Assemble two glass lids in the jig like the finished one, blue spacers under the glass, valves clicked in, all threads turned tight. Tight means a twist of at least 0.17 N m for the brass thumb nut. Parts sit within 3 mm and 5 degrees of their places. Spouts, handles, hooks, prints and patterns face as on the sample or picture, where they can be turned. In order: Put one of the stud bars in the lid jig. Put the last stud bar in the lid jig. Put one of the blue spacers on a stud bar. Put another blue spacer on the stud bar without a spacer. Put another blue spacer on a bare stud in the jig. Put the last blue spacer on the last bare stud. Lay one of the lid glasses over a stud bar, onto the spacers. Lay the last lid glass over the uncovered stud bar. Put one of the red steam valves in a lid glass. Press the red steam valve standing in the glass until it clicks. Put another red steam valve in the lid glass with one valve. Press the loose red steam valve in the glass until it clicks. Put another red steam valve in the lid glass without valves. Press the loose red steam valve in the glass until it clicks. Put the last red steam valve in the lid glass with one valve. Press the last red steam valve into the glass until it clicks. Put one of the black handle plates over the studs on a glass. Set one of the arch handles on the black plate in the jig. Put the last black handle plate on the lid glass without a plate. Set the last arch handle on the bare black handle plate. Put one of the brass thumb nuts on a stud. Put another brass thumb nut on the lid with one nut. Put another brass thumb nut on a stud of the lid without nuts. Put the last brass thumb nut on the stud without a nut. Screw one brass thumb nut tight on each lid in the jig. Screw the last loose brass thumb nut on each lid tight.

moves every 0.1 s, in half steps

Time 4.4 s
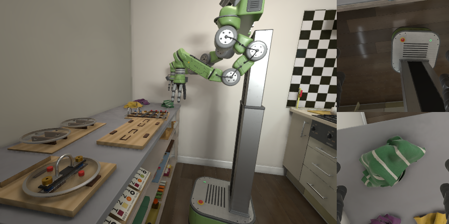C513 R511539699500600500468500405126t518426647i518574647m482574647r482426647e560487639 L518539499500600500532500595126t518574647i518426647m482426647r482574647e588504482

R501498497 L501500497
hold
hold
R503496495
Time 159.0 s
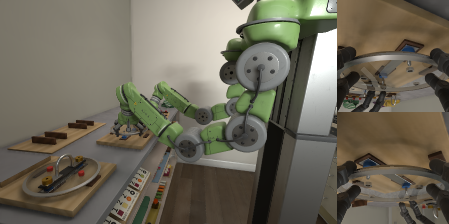C513 R464574473457580459570501429091t518447647i518554647m482554646r482446647e554556467 L454574441486581556402498479092t519554647i518446646m482446647r482553647e524560375

R499502492 L504500507
R499504492 L504502505
R499504492 L504502505
R499502492 L506502504
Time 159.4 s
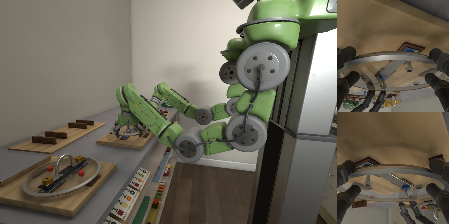C513 R464576473457580459570501429091t519446647i518554647m482554646r482446647e555557467 L454576441486582556402498479091t519553646i518446646m482446647r482553647e524560375

R499502492 L506500504
R499502492 L504500505
R499502492t498507500 L504500505t498493501
L504498505
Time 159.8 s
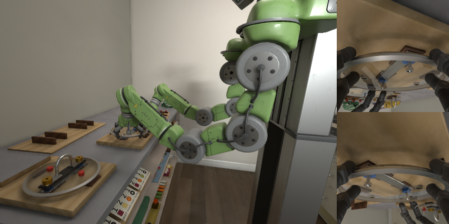C513 R464578474457580459570501429091t519446647i518554647m482554646r482446647e555557467 L454577441486582556402498479091t518553647i518446646m482446647r482553647e525561375

hold
hold
R501500489 L504500505
R501506489 L504504505t498493500
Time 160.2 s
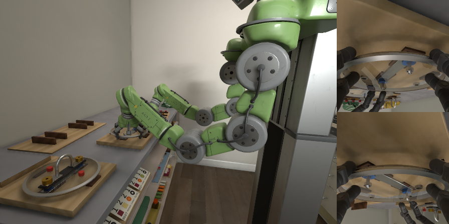C513 R464578473457580459570501429091t518446646i518554647m482554646r482446647e555558467 L454578441486582556402498479092t518554647i518446646m482446647r482553647e525561375

R499508492 L506506504
R499504492 L506504506
R499502492 L504502507
R499506492 L504502505
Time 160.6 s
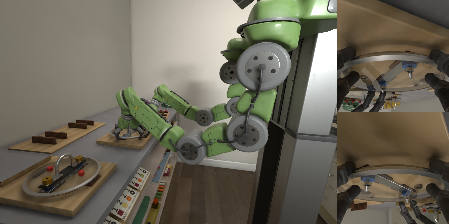C513 R464579473457580458570501428091t518446646i518554646m482554646r482446647e555558467 L454579441486581556402498479092t518554647i518446646m482446647r482553647e525562375

R501506497t499506501 L503502501
R503506501 L501502496t498493501
R506504504 L501502491
R509504508 L502502489i500501501
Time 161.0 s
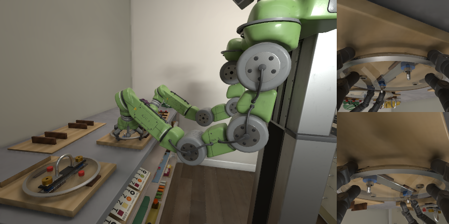C513 R465580474457579457570500429090t518449647i518555646m482554646r482446647e555558467 L454579440487581557402499480090t517551647i518445646m482446647r482553647e525562374

R511504509i500498501 L504502486t500497500
R513504508503498501500t500502500 L506502485i500502501
Rt500501500i500497501 Lt501500500
Rt500498500 Lt501503500
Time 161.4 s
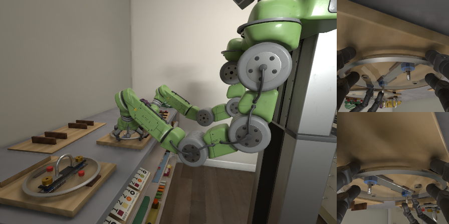C513 R466579476457579457571500429086t518451647i518554646m482554646r482446647e556558468 L455579438487581558402498480086t517549647i518446647m482446647r482553647e526562373

Rt501495499i500498501 Lt501505499
Li500501500
R503502501
R503492501i500497501 Li500502500
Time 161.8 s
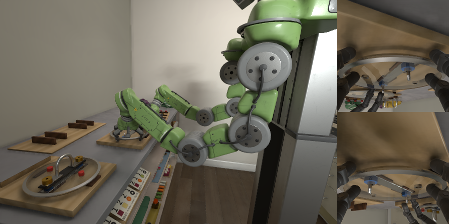C513 R466579476457580457571500429091t518447646i518554647m482554646r482446647e556558468 L455579438487581558402498481091t518553646i518446647m482446647r482553647e526562373

R502478499
R502466499i500499500
R502466499i500501499
R502478499 L501502496
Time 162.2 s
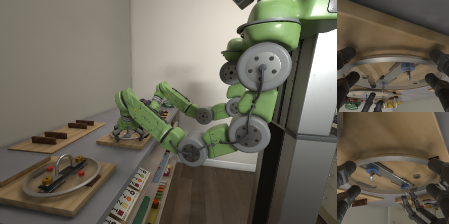C513 R466574476457580458571501429089t518447646i518552647m482554646r482446647e555556468 L455579438487581557402498481091t518553646i518446646m482446647r482553647e526562373

hold
Ri500501500
Li500503501
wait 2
R499498498
hold
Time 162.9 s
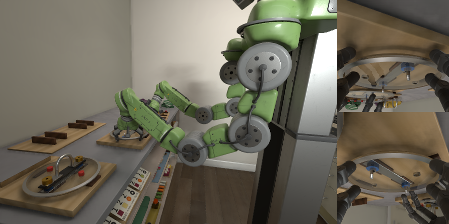C513 R466573476457580458571501430091t518447646i518554647m482554646r482446647e555555468 L455579438487581557402498481091t518553646i518446647m482446647r482553647e526562373

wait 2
Rt500499500i500501500m500501500r500499500 Li500504500
Rt500493501i500506501m500506501r500494501
Rt500486501i500513501m500513501r500487501
Rt500483500i500517500m500517500r500483500
Rt500489500i500514499m500514499r500486499
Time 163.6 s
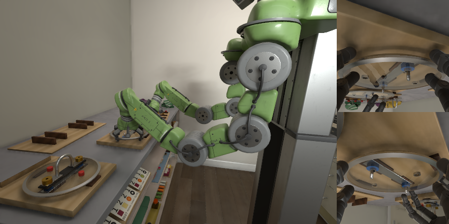C513 R466573476457580458571501430117t519433647i518566648m482566647r482434647e555555468 L455579438487581557402498481091t518553646i518446646m482446647r482553647e526562373

Rt500492499
Rt500497500
hold
Li500503501
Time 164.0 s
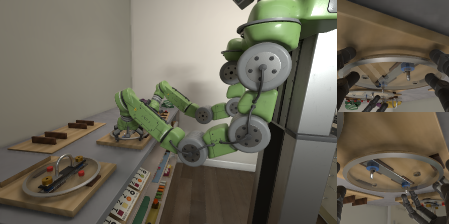C513 R466573476457580458571501430126t519426647i518574646m482574646r482426646e555555468 L455579438487581557402498481091t518553646i518446646m482446647r482553647e526562373

L501492497
L501472497
L501466497i500501500
L501478497i500498499
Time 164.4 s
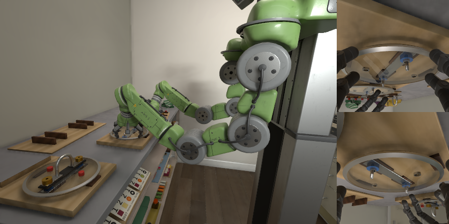C513 R466573476457580458571501430126t519426647i518574646m482574646r482426646e555555468 L454575438487581557402497481088t518553646i518449647m482446647r482553647e525561374

hold
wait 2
Li500499500
hold
R502490499e498494501 L502490499e498494501
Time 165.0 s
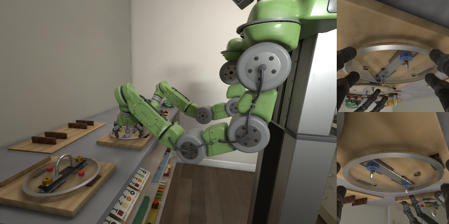C513 R466573476457580458571501430126t519426647i518574646m482574646r482426646e555555468 L454574438487581557402498481091t518553646i518446646m482446647r482553647e525560374

R502476499e498480501 L502476499e498480501
R502462499e498466501 L502460499e498464501
R501450497e496456501 L501450497e496456501
R501450497e498454501 L503452497e496456501
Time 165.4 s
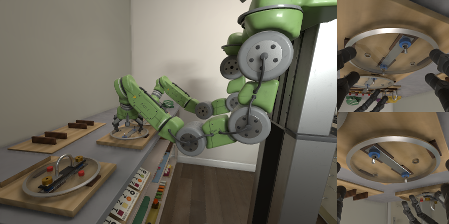C513 R466564476457580458571501430126t519426647i518574646m482574646r482426646e554549469 L454565438487581557402497481091t518553646i518446646m482446647r482553647e524554374

R502454499e498456501 L501454497e498456501
R502456499e498458501 L502456499e498456501
R502456499e498458501 L502456499e498456501
R501456497e500458500 L502458499e500458500
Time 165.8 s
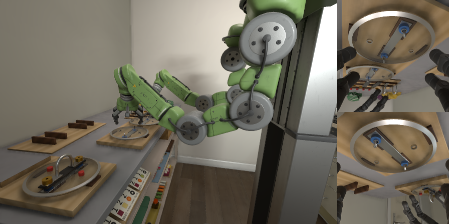C513 R466556476457580458571501430126t519426647i518574646m482574646r482426646e554539469 L455557438487581557402497481091t518553646i518446646m482446647r482553647e524544374

R501456497e500458500 L501456497e498456501
R502456499e500458500 L501456497e498456501
R502460499e500460500 L501460497e500458500
R502470499e502466499 L502472499e502464499
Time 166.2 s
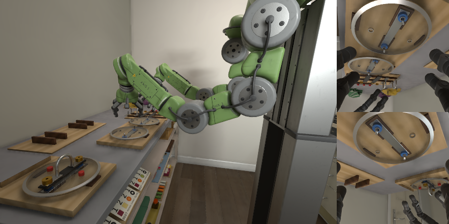C513 R466546476457580458571501429126t519426647i518574646m482574646r482426646e554530469 L454548438487581557402497481091t518553646i518446646m482446647r482553647e524535374

Re504480499 L502486499
hold
R501498497
R501496497
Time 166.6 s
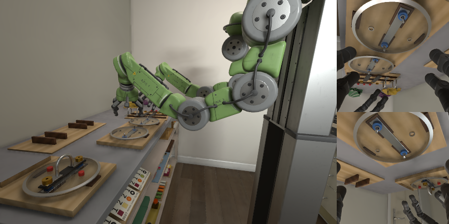C513 R466546476457580458571501430126t519426647i518574646m482574646r482426646e555528468 L454547438487581557402498481091t518553646i518446646m482446647r482553647e525533374

hold
hold
B503495500
B509487500
B516476500
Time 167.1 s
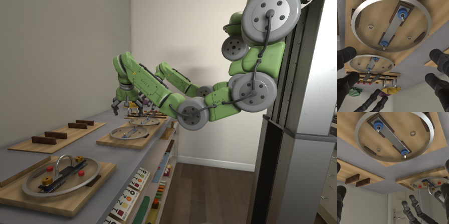C513 R465545477457580458571502430126t519426647i518574646m482574646r482426646e554528471 L454547439487581558402497481091t518553646i518446646m482446647r482553647e524533376

B522466500
B528457500
B532451500
B535447500
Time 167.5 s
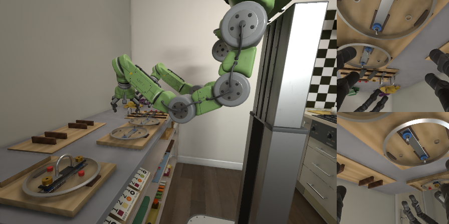C513 R457546497457580458571501429126t519426647i518574646m482574646r482426646e546528490 L446547459487581557402497481091t518553646i518446646m482446647r482553647e516533395

B536445500
B536446500
B534448500
B531452500
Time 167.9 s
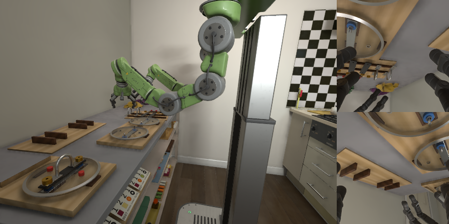C513 R447546523457580458571501430126t519426647i518574646m482574646r482426646e536528515 L435547485487581557402497481091t518553646i518446646m482446647r482553647e506533421

B527458500
L504496494 B522467500
B516477500
B509487500
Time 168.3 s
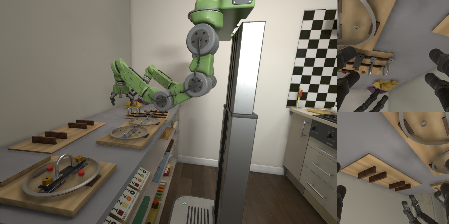C513 R441546539457580457571501430126t519426647i518574646m482574646r482426646e529528532 L429547501487581557402497481091t518553646i518446646m482446647r482553647e500533437

hold
hold
hold
hold
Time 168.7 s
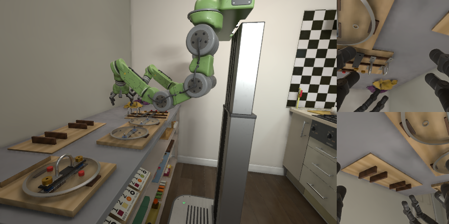C513 R440545540457580458571501430126t519426647i518574646m482574646r482426646e529528533 L429547501487581557402497481091t518553646i518446646m482446647r482553647e499533438

hold
hold
hold
hold
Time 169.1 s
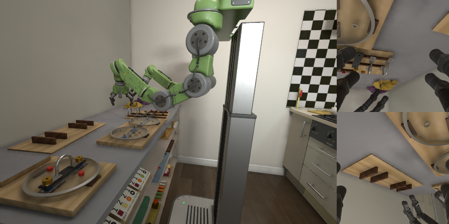C513 R440546541457580458571501430126t519426647i518574646m482574646r482426646e529528533 L428547503487581557402498481091t518553646i518446646m482446647r482553647e499533438

hold
hold
R504500505502500499500t500502500i500497500m500497500r500503500 L501500491500498500500t500502500i500498500m500498500r500502500
R506504511t500508500i500492500m500491500r500509500 L499500485498496501500t500503500
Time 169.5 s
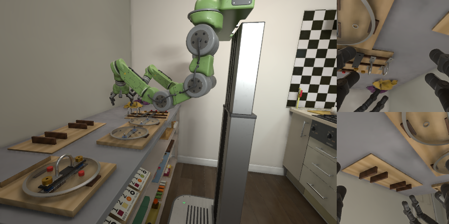C513 R440546540457580458571501430126t519426647i518574646m482574646r482426646e529528533 L429547502487581557402497481091t518553646i518446646m482446647r482553647e499533438

R508506516503498497500t500512500i500488500m500487500r500512500 L499500479497496499500i500498500r500502500
R510506518t500511500i500488500m500488500r500512500 L502500474497494499500
R511506521505498496500t500508500i500489500m500488500r500512500 L502502468497492499500r500501500
R515510527506498494500t500505500i500489500m500488500r500512500 L499502460497490499500
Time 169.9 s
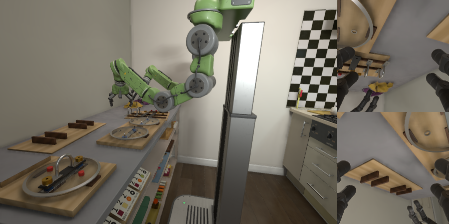C513 R442548545459582459572501430103t519440647i518559647m482559647r482441647e528527534 L428547496484582555403498476095t518556646i518445646m482445647r482555647e500533436

R518512534506496494500t500505500i500488500m500488500r500512500 L497500454497490499500
R517514539508496493500t500506500i500489500m500488499r500512499 L498502450496488499500
R518514540508496493500t500507499i500488495m500488493r500512493 L499502446496486499500
R520514542508496491500t500508500i500488491m500488489r500512489 L499502446495488497500
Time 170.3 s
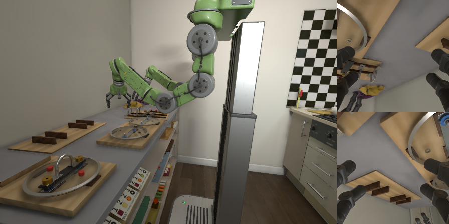C513 R445550552464585462574501432085t518446647i518547647m482546646r482454646e527526537 L427548488481583552405498469096t518556646i518444646m482445647r482556647e503534432

R520514542508496493500t500509500i500487486m500488486r500513486 L499504446495488497500
R519514542510496492500t500509496i500489488m500489490r500511490 L496502444495486497500
R519516542510496492500t500509491i500490492m500489494r500510494 L498504444495486497500
R519516544510496492500t500509489i500490497m500490498r500509498 L498502444495486497500
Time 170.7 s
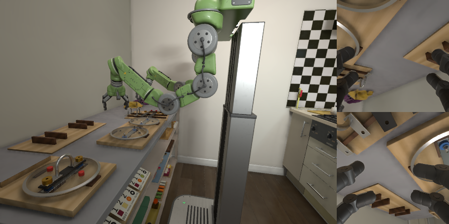C513 R449554563471590467576501435054t518459643i518529631m482528631r482472631e526524540 L426549474477586546409498459096t518556646i518444646m482445647r482556647e505535429

R521516544508496493500t500512487i500494499m500494499r500506499 L499504446495488497500
R521514544510496492500t500511492i500495500m500495500r500505500 L497504446497488497500
R520514542510496492500t500509495i500496500r500503500 L497502446497486497500
R520514542510496492500t500506499 L497502446495486497500
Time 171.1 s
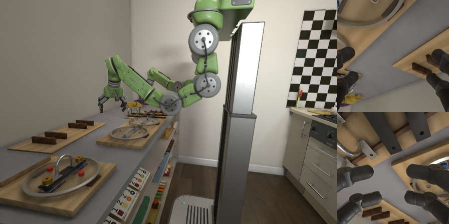C513 R453558571476593471578501437035t518471631i518523631m482522630r482478631e525524544 L426550464475587543413499451096t518556646i518444646m482445647r482556647e507534426

R519516542508496493500t500505500 L499504446495486497500
R519516542508496493500t500503500 L498502444495486497500
R520516542510496492500t500504498i500496498m500496498r500504498 L499502446497488497500
R520514542511496494500t500502500i500499500m500499500r500501500 L499504446497488497500
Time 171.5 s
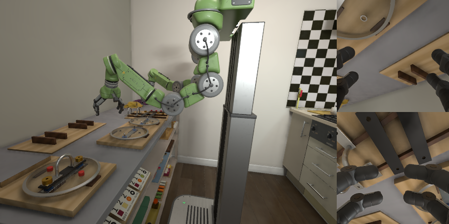C513 R457562582483596477580500440026t518477630i518520630m482520630r482480630e523524547 L425551451473589537419499442096t518556646i518444646m482445647r482556647e508534423

R520514542511496494500t500502499i500497499m500497499r500503499 L496502444497486497500
R519514544511496494500t500501501i500502501m500502501r500499501 L496502444495486497500
R519516544510498492500 L499502446495486497500
R519516542510498492500 L499502446497486497500
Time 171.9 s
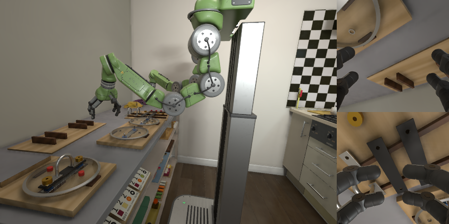C513 R461566592488598483582500442024t518479630i518519630m482519630r482481630e522525551 L424551439471590532425499434096t518556646i518444646m482445647r482556647e509534421

R520514542511496494500 L496502444497486497500
R520514542511496494500r500499500 L496504444497488497500
R520516542509496495500 L499504446497488497500
R519516542511496494500 L499502446497486497500
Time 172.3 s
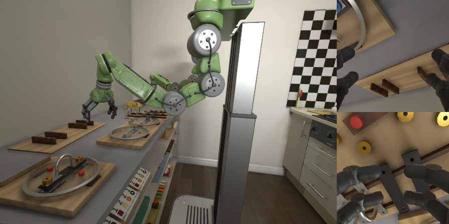C513 R465569601493599489583500445024t518480631i518520631m482520631r482480630e521526554 L423552428471592527431500427096t518556646i518444646m482445647r482556647e508533418

R520514542511496494500e496504508 L497502446497486497500e487502487
R519514538509496495500 L497502448497486497500
R516512535509496495500 L499502452497488497500
R514510529509498495500 L498502456497490497500
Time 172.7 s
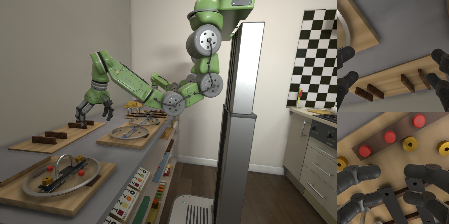C513 R469573610497600495585500447024t518480631i518520631m482520631r482480630e521527557 L422553417471593523439500421096t518556646i518444646m482445647r482556647e506533416

R512508523507498496500 L499502465497492497500
R511506520506498498500 L499502473497494499500
R510504518504498499500 L501500477497494499500
R508504512504498499500 L500498481
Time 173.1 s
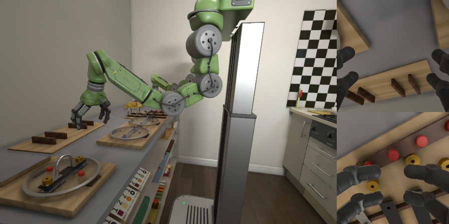C513 R471575615499600499586500449024t518480631i518520631m482520631r482480630e521528559 L422554411471594520443500418096t518556646i518444646m482445647r482556647e505532414

L501498489500498500500
R503498501
hold
hold
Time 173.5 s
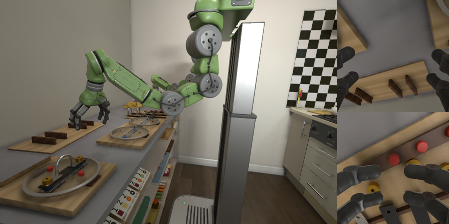C513 R471575616500600500586500449024t518480631i518520631m482520631r482480630e521528559 L421554409471594519444500417096t518556646i518444646m482445647r482556647e505532414

R500516494
R501536491
R502544493
R501540497
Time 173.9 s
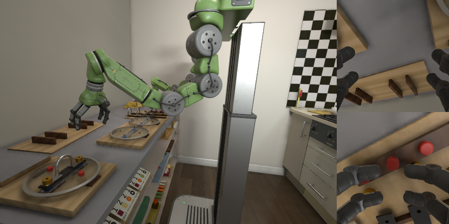C513 R471582615500600500586500449024t518480631i518520631m482520631r482480630e521530558 L422554409471594519444500417096t518556646i518444646m482445647r482556647e505532414

R501530497
R502520499
R502508499
hold
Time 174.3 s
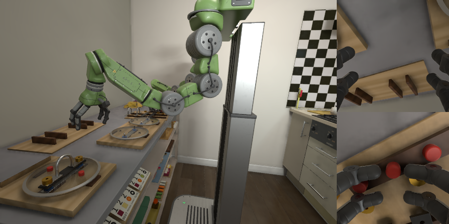C513 R471586615500600500586500449024t518480631i518520631m482520631r482480630e522532557 L422554409471594519444500417096t518556646i518444646m482445647r482556647e505532414

hold
Rt500503500i500497500m500497500r500503500
Rt500505500i500495500m500495500r500505500
Rt500505500m500495500
Rt500504500i500495500m500495500r500505500
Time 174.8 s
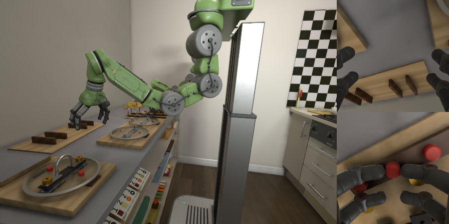C513 R471586615500600500586500449015t518484631i518516631m482516631r482484630e522532557 L421554409471594519444500417096t518556646i518444646m482445647r482556647e505532414

Rt500503500i500495500m500495500r500505500
Rt500498500i500499500m500495500r500505500
Ri500501500m500495500r500505500
Rm500495500r500505500
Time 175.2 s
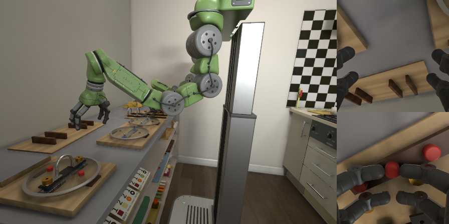C513 R471586615500600500586500449016t518483631i518515631m482510631r482490631e522532557 L422554409471594519444500417096t518556646i518444646m482445647r482556647e505532414

Rm500495500r500505500
Rm500495500r500505500
Rt500503499i500496499m500498499r500502499
Rt500508497i500490495m500492495r500507495
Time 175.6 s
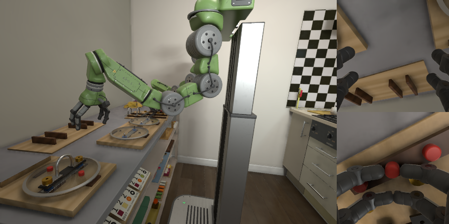C513 R471586615500600500586500449014t518484630i518515631m482507631r482493631e522532557 L421554409471594519444500417096t518556646i518444646m482445647r482556647e505532414

Rt500506500i500495500m500497500r500503500
Rt500503499i500497498m500496498r500503498
Rt500506497i500491495m500491495r500509495
Rt500509494i500485490m500486490r500514490
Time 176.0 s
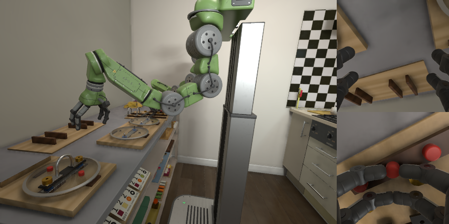C513 R471586615500600500586500449011t518486630i518514631m482505630r482494630e522532557 L422554409471594519444500417096t518556646i518444646m482445647r482556647e505532414

Ri500484490m500485490r500515490
Rt500510495i500483491m500484490r500516491
Rr500515491
hold
